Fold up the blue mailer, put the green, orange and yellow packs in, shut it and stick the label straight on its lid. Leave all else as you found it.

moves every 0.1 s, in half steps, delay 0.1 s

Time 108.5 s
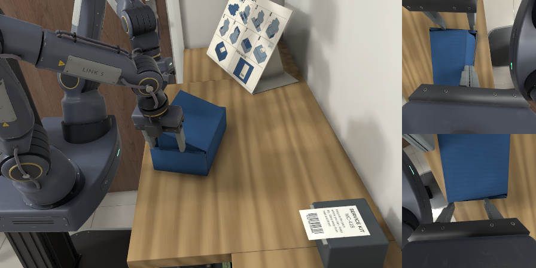C535 R469640440511597524597495475050e397548400 L466632472509599490404511526000e423552543

R561490431489496467500 L521532509518498504500
R569498425488496465500 L497552506
R568500423488496465500 L485556506
R570500422487496464500 L485554506
R569500425487496464500 L488548504
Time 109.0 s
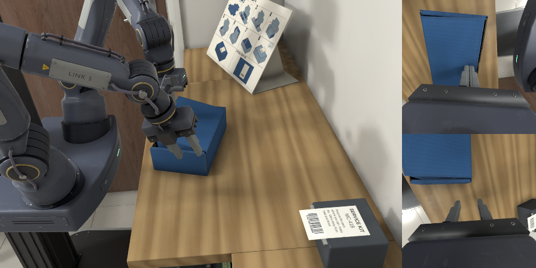C535 R485639422537591516592466481040e396549398 L467643473507600498404508526000e430554539

R569498425488496465500 L490544503
R571498421487496464500 L495528503
R570498422487496464500 L497506504
R568498423487496464500 L511484512500500504500
R567496426488498465500 L525462521502500508500
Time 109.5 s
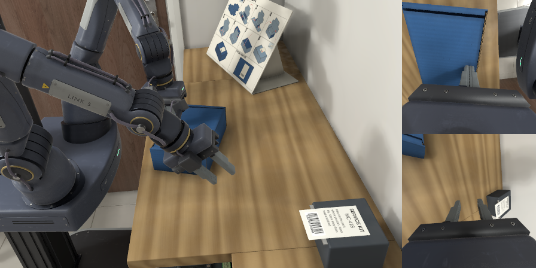C535 R504639401564576509576436490040e402551394 L466649474507600498404507526000e431555539

R563496430489498467500 L532452522502500508500
R557496436489496470500 L531454520502500508500
R555496437489496470500 L541464517502500508500
R561494431489496467500 L558474515
R551494439492498472500 L573484513
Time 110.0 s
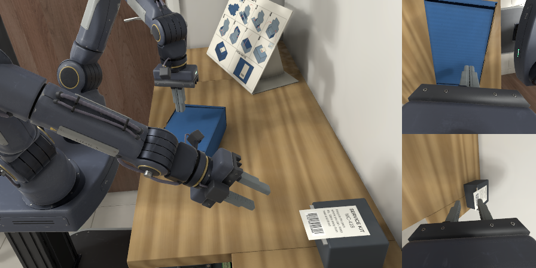C535 R521638382584555504555416500040e407565373 L477638479499600499404500526000e434557540

R523494470497500486500 L578494511
R503496496 L562500510
L528500506
hold
hold
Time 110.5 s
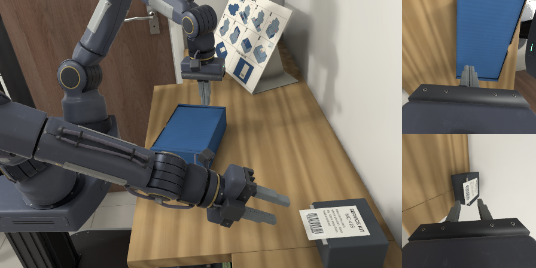C535 R526638376588547503547412503040e407569368 L491637481499600500404499526000e440561538

hold
hold
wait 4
R498498505
L497498504
hold
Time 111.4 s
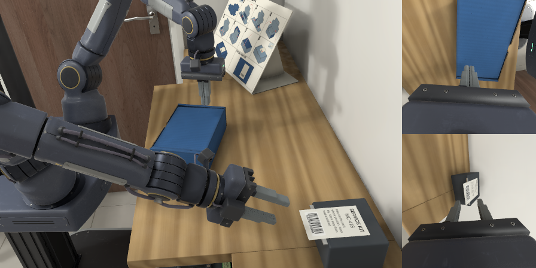C535 R526638377588547503547412502040e408569369 L491637481499600500404500526000e440561538

hold
hold
R513516502499500485490e507548458
R528532501500500470500e514598420
R532540497502500465500e517628412
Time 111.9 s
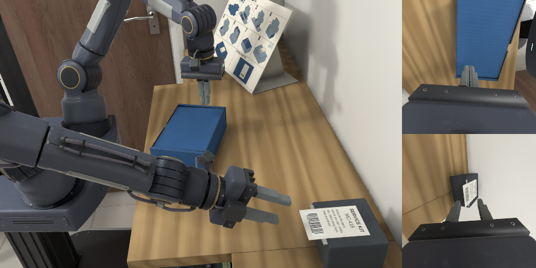C535 R531643376594535503535406502031e409579360 L491637481499600500404500526000e440561538

R531530499503498467500
R530522502501500477500 L496500502
R530512502500500487500
R532506505
R529506503
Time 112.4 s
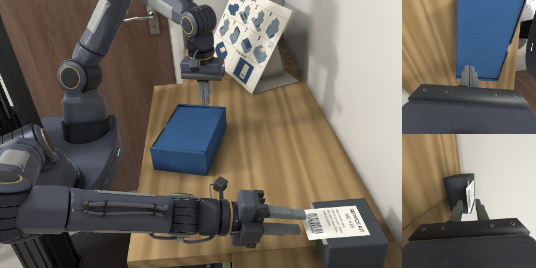C535 R540647376598520504520402502030e415600351 L491637481500600500404500526000e440561538

R517502502
hold
hold
R497496504500500500470
hold
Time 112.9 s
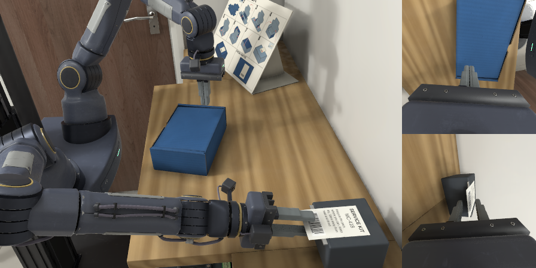C535 R541648376598521504521402502030e417601351 L491637481499600500404500526000e440561538

hold
hold
hold
hold
hold
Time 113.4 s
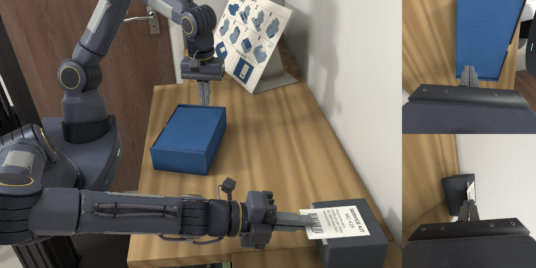C535 R541647376598520504520402502000e417601351 L491637481499600500404500526000e440561538

hold
R496508502499500503500
hold
hold
R491486500
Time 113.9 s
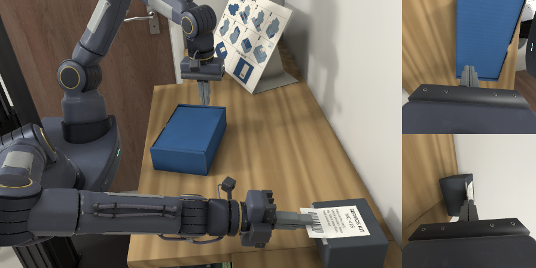C535 R541647377598519504519402501000e417602351 L491637481499600500404500526000e440561538

R482462500
R469436501
R462430502
R455432513e456436519
R447440528500502500500e455434526
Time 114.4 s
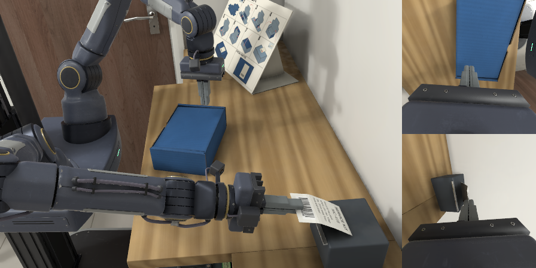C535 R532631378598521504521402502000e408586355 L491637481499600500404500526000e440561538

R437458552500506500500e466428538
R434478571500508500500
R432492581500508500500
R435498582500510500500
R435498582500510500500
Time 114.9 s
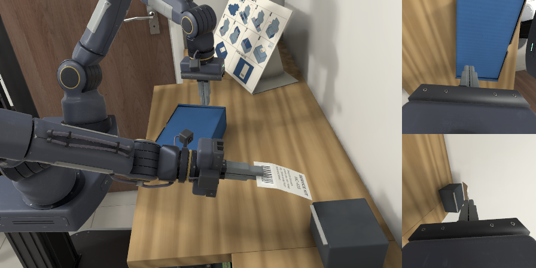C535 R516627395598521497521402500000e402568368 L491637481499600500404500526000e440561538

R433498583500508500500e508470536
R432498581500508500500e513482529
R435500582500510500500e526488527
R435498582500510500500e539494527
R434500585500508500500e554500526
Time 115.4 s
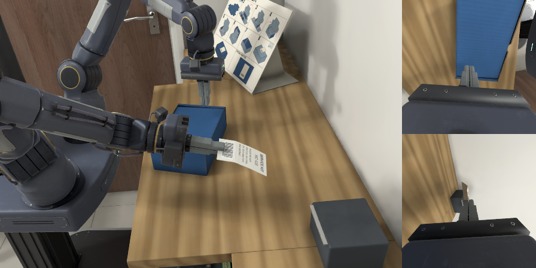C535 R498627418597521488521402498000e407562377 L491637481499600500404500526000e440561538

R435498582500508500500e571508531
R435498582500508500500e585516541
R433500583500508500500e600518560
R436500584500510500500e608522583
R436498584500510500500e601520609
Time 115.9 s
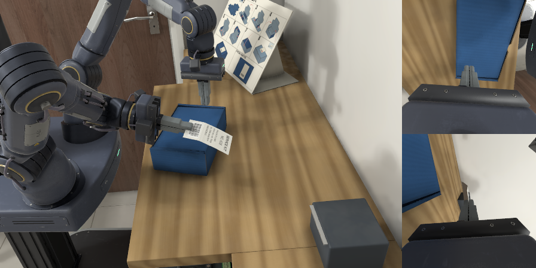C535 R478627442596521479521402497000e431566391 L491637481499600500404500526000e440561538

R439502585500508500500e570502633
R449508584500508500500e537488646
R464514582502506499500e510486639
R486522571502504499500e499492614
R500528559e498500590
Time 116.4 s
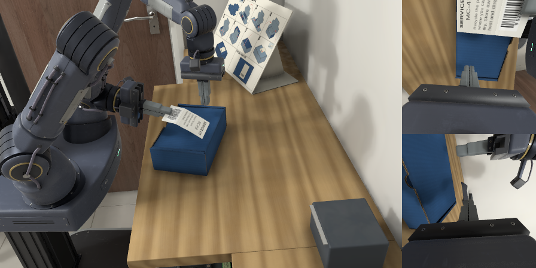C535 R469630461594520474520402496000e440564426 L491637481499600499404500526000e440561538

R506534546e500506572
R506538533e501510561 L498500492
R499540519e500510555 L494508463
R489542508e494510553 L492514430
R486538503e490508550 L490518413
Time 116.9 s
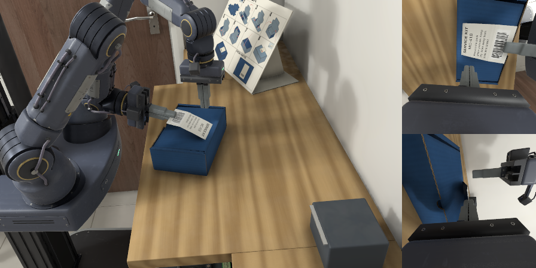C535 R470640469594520474520402496000e439567444 L490639473499600499404499526000e443562533

R488534502e490508546 L489518420
R489520501e494504528 L493510449500500500500
L498502483
hold
hold
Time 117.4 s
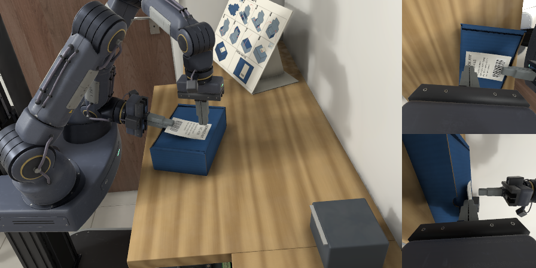C535 R468645469594520474520402495000e438568450 L489641462499600500403499526000e447565526

L497500499
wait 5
R499500498
hold
hold
hold
L498514501
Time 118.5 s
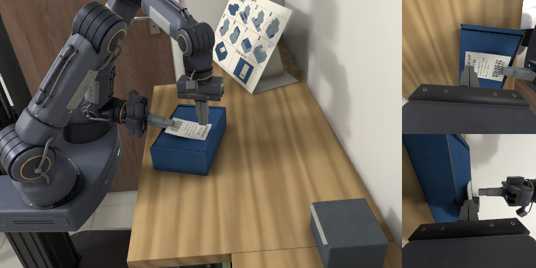C535 R468645469594521474520402495000e438568450 L489641462499600500403499526000e447565526

L498528501
L497530499
L497524499
L499518498
R497498499500500500512 L498516501
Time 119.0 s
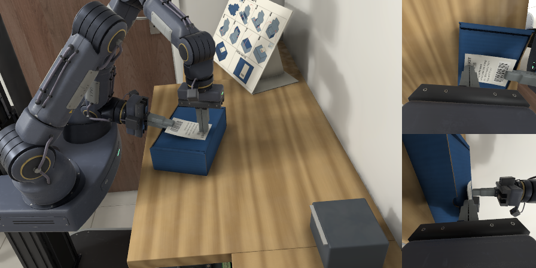C535 R468645469594521474520402495000e438568450 L489648462499600500403499526000e449567525

R497496499e491492500
R497492499e484486499
Re488490499
hold
hold
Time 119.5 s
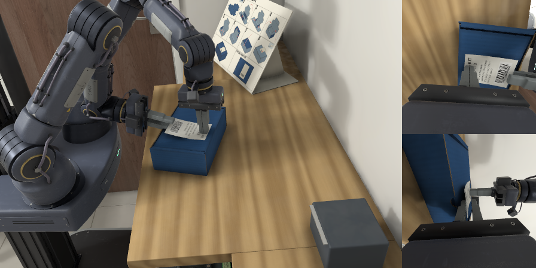C535 R468644469594521474520402495012e436566450 L489648462500600499403500526000e449566525

R494498501
R472498508e473490526
R450502513e448484550
R450514513e448494559
R464528508e462508561
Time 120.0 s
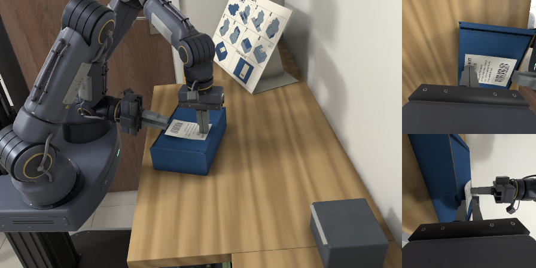C535 R460645471595520474519402495010e428564459 L489648462500600499403500526000e449567525

R486540503e476516553
R497548499e485518544 L498510501
R502544499e495516525 L482510505
L464512510
L450512513
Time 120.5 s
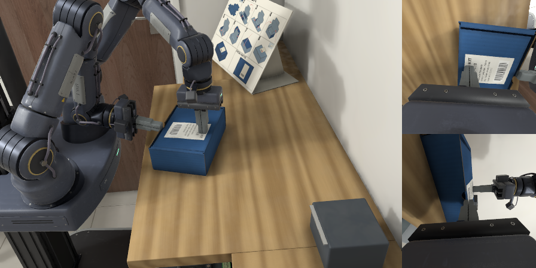C535 R459648471595513473513401496000e422566469 L487648463501600499403501526002e447565527

L444512514
L444512514
L444512514e487490518
L442512515
L443512517
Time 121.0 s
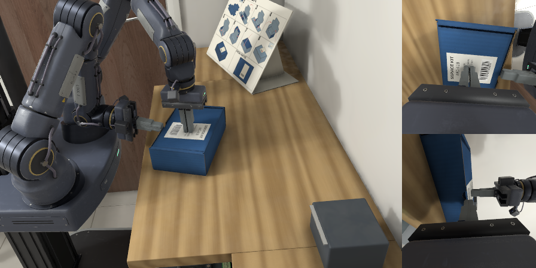C535 R459648471596513474512401497000e422567469 L476649466502600499404502526002e441560531

L443512517
L447512515
L463512511
L479512507
hold
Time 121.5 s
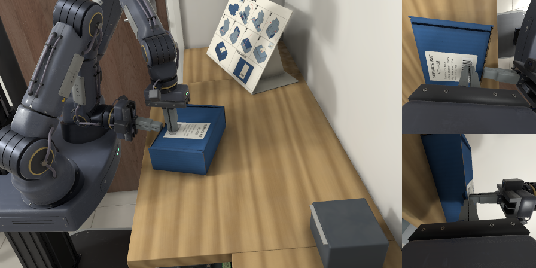C535 R459648471596513474512401497001e422567469 L467649468502600499404503526002e437558534

R505538497 L488514504
hold
hold
R497506499502500508540 L498470513503500505540
R491502500501500506540 L506432528502500504540
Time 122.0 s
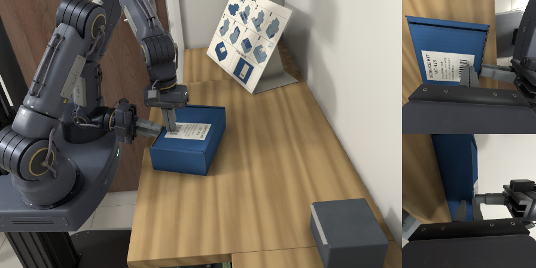C535 R459652471595519474519402496012e423568469 L466647470500600500404500526000e436557535

R486496503502500504540 L523428551500500500540
R481488503501500502540 L535450574501500502540
R484462495500500500540 L542462588501500502540
R484436483500500500528 L542466588500500500540
R483420477 L544464588500500500540
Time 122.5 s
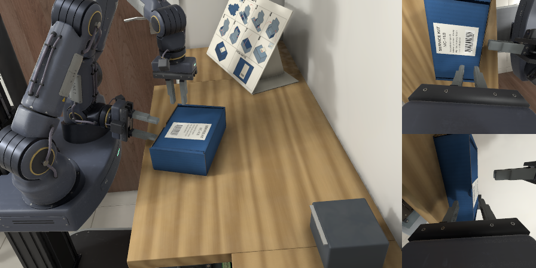C535 R455646471594520474520402496052e419560462 L475633487499600500404499526037e426554546

R484420479 L540468580500500500540
R484420479 L524480550
R484424479
R490456485
R497486495
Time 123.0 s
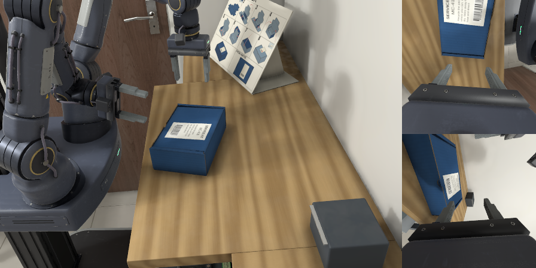C535 R451625465594521474521402496070e408548439 L482628501499600499404499526080e423554550

hold
hold
hold
hold
hold
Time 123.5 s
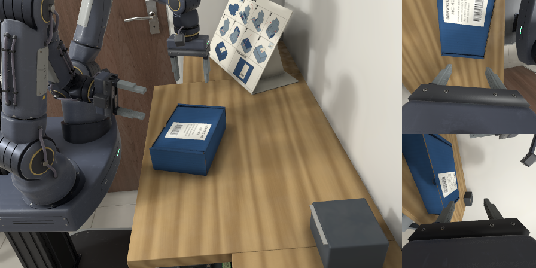C535 R451625465594521474520402496070e408548439 L482628501499600499404499526080e423554550

hold
hold
L498500496
hold
hold
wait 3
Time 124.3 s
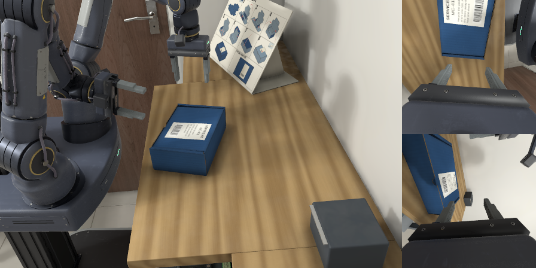C535 R451625465594521474520402496070e408548439 L482628500499600499404499526080e423554550

hold
hold
hold
hold
hold
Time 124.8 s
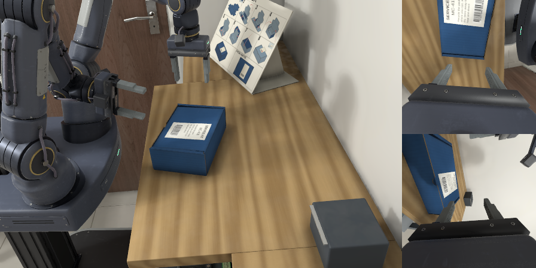C535 R451625465594521474520402496070e408548439 L482628500499600499404499526080e423554550

done
